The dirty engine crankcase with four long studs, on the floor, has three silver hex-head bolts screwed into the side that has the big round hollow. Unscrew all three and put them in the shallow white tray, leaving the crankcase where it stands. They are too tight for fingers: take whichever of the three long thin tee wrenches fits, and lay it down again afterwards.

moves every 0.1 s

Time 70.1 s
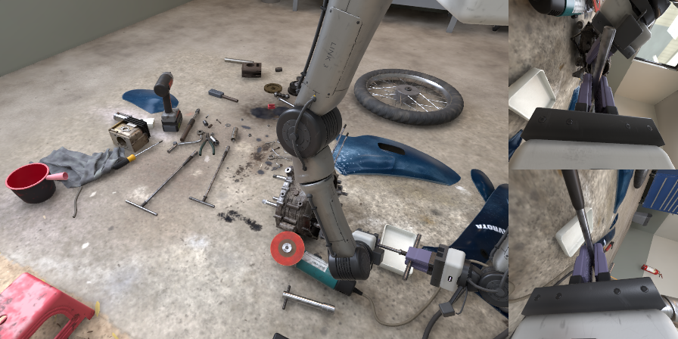C543 R584678368560549563511416554008e529586372 L600671353421525556481403517010e660588358

L500500501516495489500
L500500500532490478500
L500500500539488472500
L499499500539488472500
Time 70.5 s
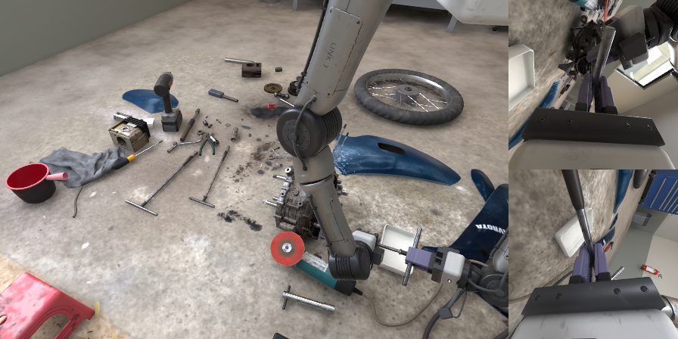C543 R584678368560548564511416554009e529586372 L600671354421525556462409486010e660588358

L500499500539487472500
L500500500539487472500e496499503
L499500500539487472500
L499500499536488474520
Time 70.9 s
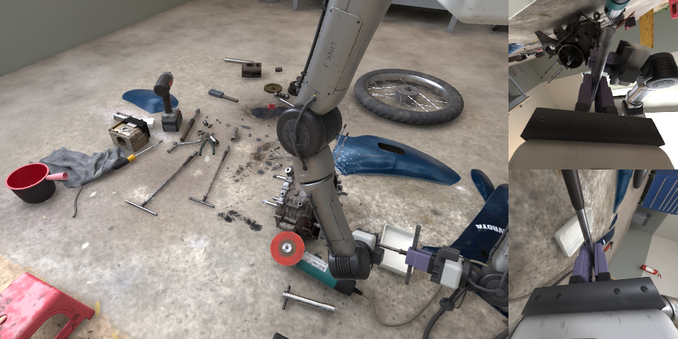C543 R584677368560548563510416554009e529586372 L600671354421525556439461431010e658587359

L499500499523492483500
hold
hold
R500499501 L501500501500500500500
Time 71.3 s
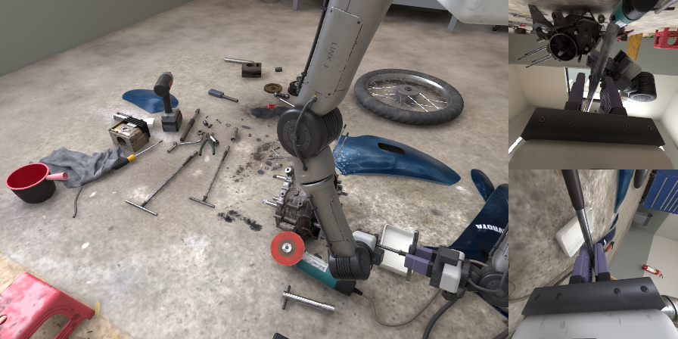C543 R584678368560549563512416554008e529586372 L600671353421525556440485422030e658587359

hold
L502499499498501501500
L512496491490503507500
L522493485480506514500
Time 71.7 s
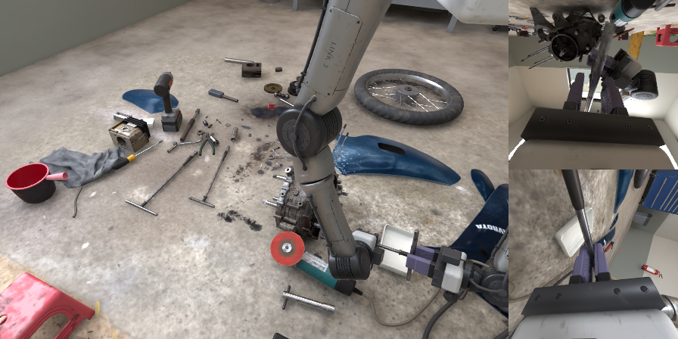C543 R584678368560549563511416554008e529586372 L601670352421525556439479424030e660587360

L519495487467510523500
L507498496457514531500e506501499
L499500500452515534500e500501499
L497500501452515534500
